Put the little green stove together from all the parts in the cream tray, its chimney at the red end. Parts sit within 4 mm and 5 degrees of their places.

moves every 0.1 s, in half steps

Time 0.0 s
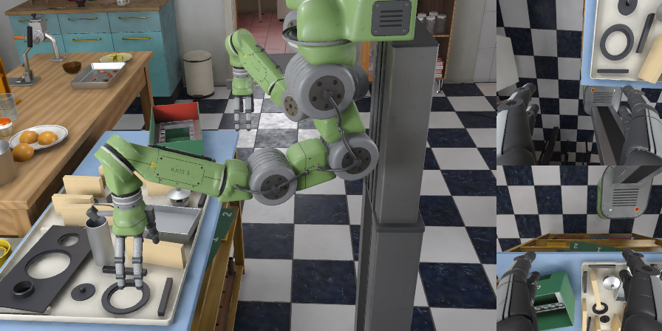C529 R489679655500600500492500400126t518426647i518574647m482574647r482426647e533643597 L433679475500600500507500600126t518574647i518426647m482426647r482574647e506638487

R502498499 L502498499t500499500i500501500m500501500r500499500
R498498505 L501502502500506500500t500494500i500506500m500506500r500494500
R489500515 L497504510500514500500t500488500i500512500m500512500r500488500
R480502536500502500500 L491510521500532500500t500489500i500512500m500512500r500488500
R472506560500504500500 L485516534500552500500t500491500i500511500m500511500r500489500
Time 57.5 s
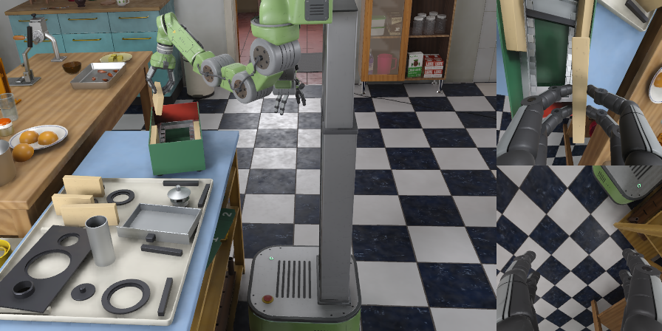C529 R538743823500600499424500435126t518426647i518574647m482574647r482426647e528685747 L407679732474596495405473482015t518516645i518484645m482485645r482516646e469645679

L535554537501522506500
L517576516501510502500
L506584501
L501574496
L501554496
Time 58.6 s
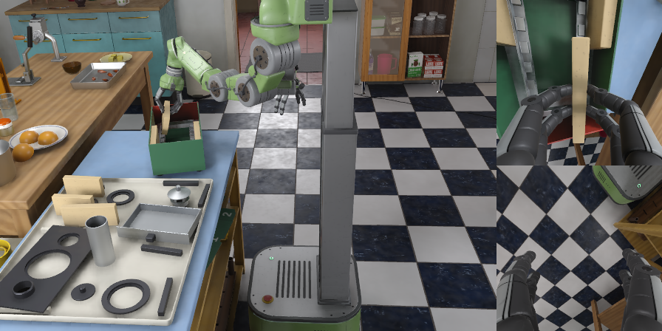C529 R538743823500600499424500435126t518426647i518574647m482574647r482426647e528685747 L410702736472596497405472488015t518516645i518484645m482485645r482516646e474659678

hold
L503498497
hold
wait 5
L498498501499500504500
L494498507
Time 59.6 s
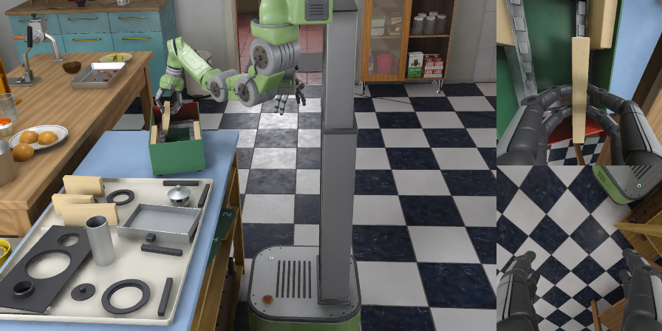C529 R538743823500600499424500435126t518426647i518574647m482574647r482426647e528685747 L410702736472596497405472488015t518516645i518484645m482485645r482516646e474659679

L490500510499500504500
L484500509
L479502503
L474500496
L477502495
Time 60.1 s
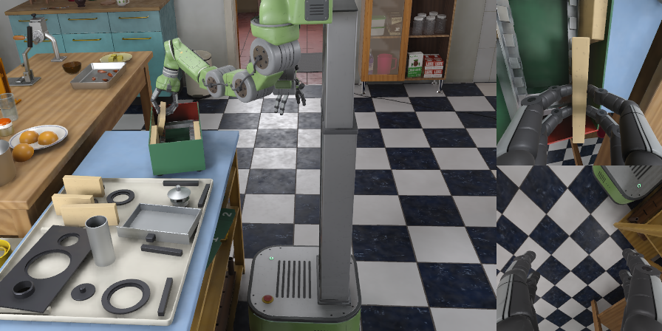C529 R538743823500600499424500435126t518426647i518574647m482574647r482426647e528685747 L404704738470595496405470488015t518516645i518484645m482485645r482516646e471655681

L481506494
L489510495
L497512497
L502510499
hold
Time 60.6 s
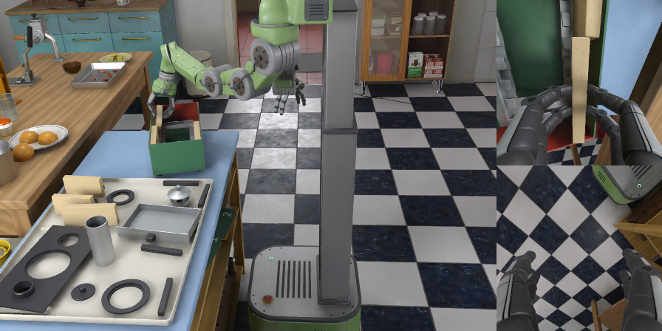C529 R538743823500600499424500435126t518426647i518574647m482574647r482426647e528685747 L401707737470595496405470488015t518516645i518484645m482485645r482516646e470655681

L502498499
hold
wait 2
L503498497500500500500t500491497i500513495m500513495r500486495
Lt500499500i500501500m500501500r500499500
Lt500501500i500499500m500499500r500501500
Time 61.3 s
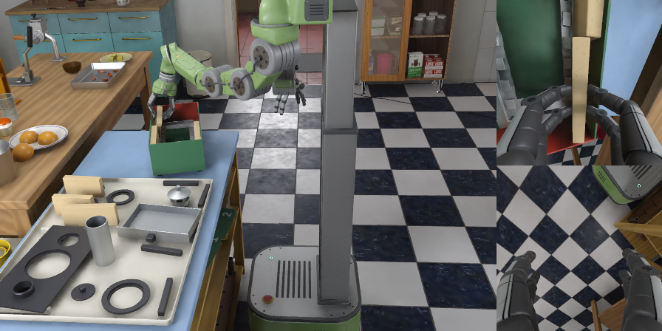C529 R538743823500600499424500435126t518426647i518574647m482574647r482426647e528685747 L401708737470595496405470488017t518517646i518484646m482484646r482517646e470655681

hold
L502492499
L502490499
L505486497
L505484497r500498499
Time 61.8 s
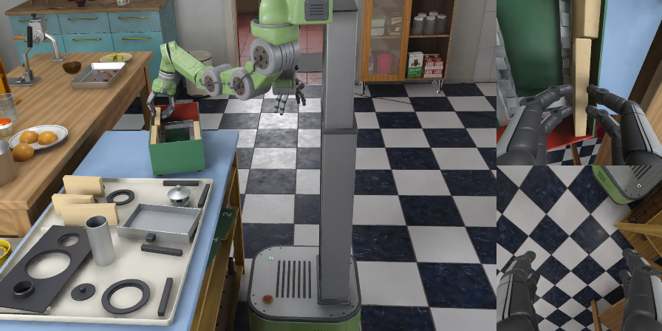C529 R538743823500600500424500435126t518426647i518574647m482574647r482426647e528685747 L401706737470595496405470488019t518518646i518483645m482483646r482518646e469655681

L503486497i500499500m500498500r500501500
L502490499t500502501i500498501
Li500497501m500497501r500502501
Lt500502501
L501498496
Lt500501500r500501500
hold
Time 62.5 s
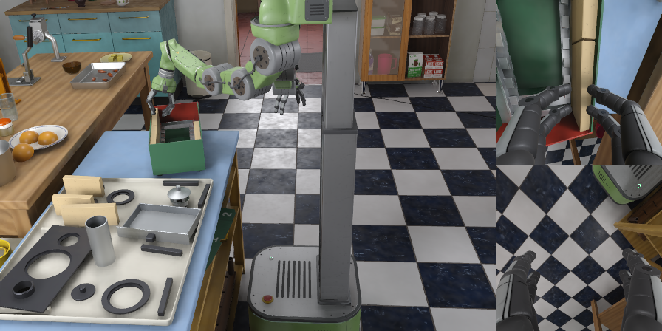C529 R538743823500600499424500435126t518426647i518574647m482574647r482426647e528685747 L401704737470595496405470488023t518519646i518480646m482480647r482520647e469654681

L503492497t500506500i500494500m500494500r500506500
L503478497t500511500i500489500m500489500r500511500
L493462484500498500500t500512500i500488500m500487500r500512500
L478446462500494498500i500491500m500491500
L461450429499488496500
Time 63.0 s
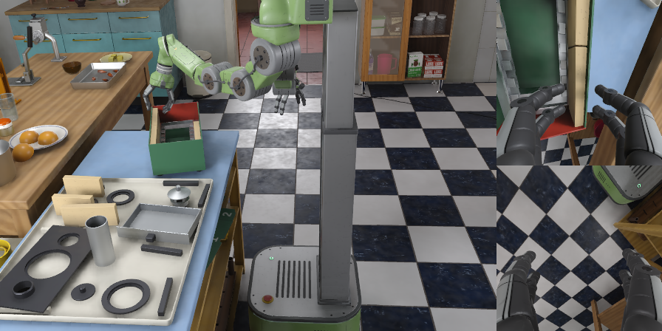C529 R538743823500600499424500435126t518426647i518574647m482574647r482426647e528685747 L399697734471595495405470487046t518532646i518469646m482469647r482531647e468652680

L445466399499484496500
L438490375499480494500
L442504368499478494500
L449512365499478496500
L457516367501480496500
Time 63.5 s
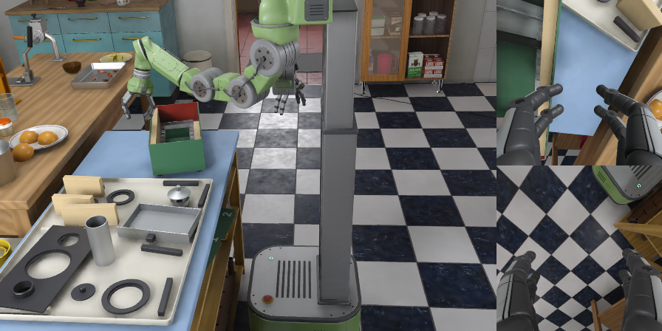C529 R538743823500600500424500435126t518426647i518574647m482574647r482426647e528685747 L385695704476597491408475471049t518533646i518467646m482467647r482533647e460654666

L464518364501480494500
L469518366501478494500
L478518366501478494500
L484518363501478496500
L490516364501480496500
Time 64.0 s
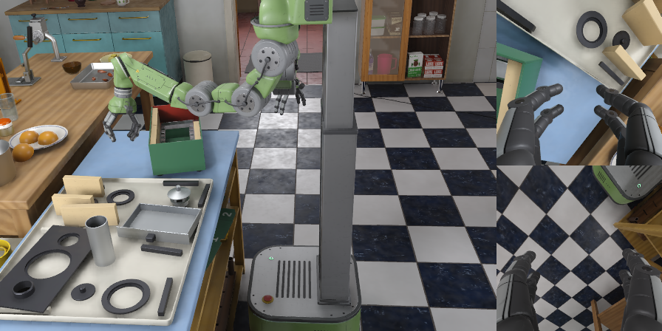C529 R538743823500600499424500435126t518426647i518574647m482574647r482426647e528685747 L377700670483598489414480453049t518533646i518467646m482467647r482533647e457659649

L496518366501480496500
L502518367501480494500
L510518369501478494500
L515516372503478497500
L521518373503478497500
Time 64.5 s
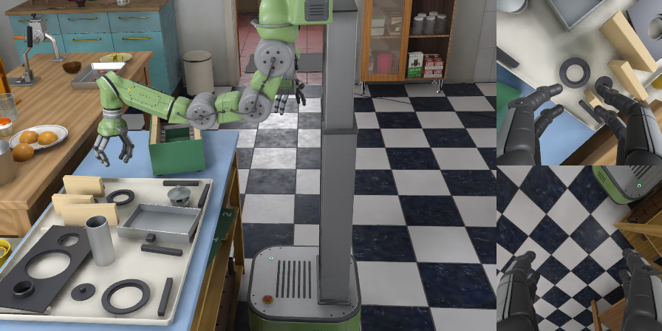C529 R538743823500600499424500435126t518426647i518574647m482574647r482426647e528685747 L378705636489599488423484438049t518533646i518467646m482467647r482533647e459663633

L527518375503480497500
L532518378503480497500
L540518380503480497500
L545518383503478497500
L549518386503478497500
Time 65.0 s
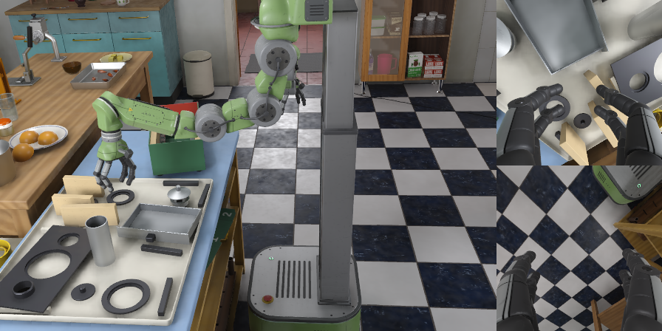C529 R538743823500600500424500435126t518426647i518574647m482574647r482426647e528685747 L387710605494599490436489424049t518533646i518467646m482467647r482533647e465667620

L554518391505480497500
L559518397505480497500
L564518400505478497500
L568518403505478497500
L571518407505480497500
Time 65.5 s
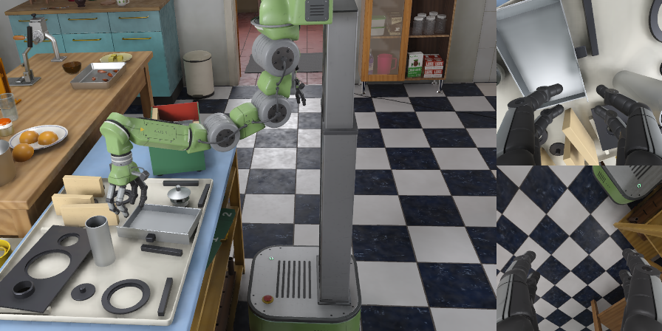C529 R538743823500600500424500435126t518426647i518574647m482574647r482426647e528685747 L402714578498600495451494413049t518533646i518467646m482467647r482533647e473670609

L573518414502480499500
L576520419502480499500
L577524425504480499500
L573526435504482499500
L561530450502486499500
